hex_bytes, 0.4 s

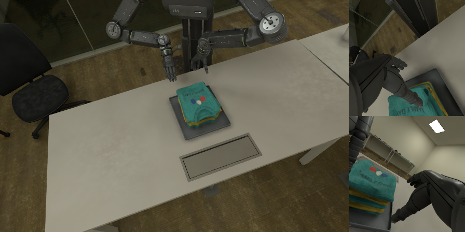R -79 823 806, 16 88 -45, 5 -46 -88, 81, tips 12 -9 104, 18 88 105, 4 88 105, -10 88 102, -23 85 87. L 76 823 842, 11 91 -40, 52 -39 -76, 81, tips 13 9 104, 18 -86 105, 3 -88 106, -10 -86 102, -23 -86 87. Base. Camera 997, -8 83 55, 100 10 0

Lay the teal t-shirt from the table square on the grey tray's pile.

5D98687438747978840008008008008008008008008008008008008007F68027FCA1DA108168688C26700008008008008017E37F58008008007FF7DC802800800800800800800
